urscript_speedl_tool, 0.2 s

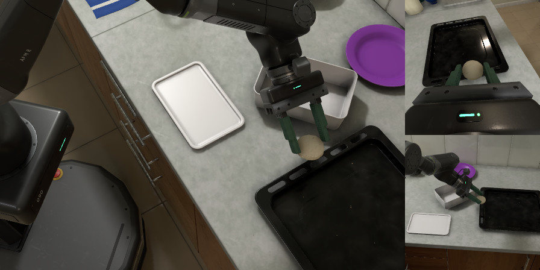R 186 799 430, 33 59 -74, -91 0 -41, 52. Camera 901, -2 87 49, 100 2 0

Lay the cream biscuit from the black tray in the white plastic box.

speedl(in_tool([-0.070, -0.120, -0.171, 0.85, -0.04, -0.64]), a=5)
rq_move(141)
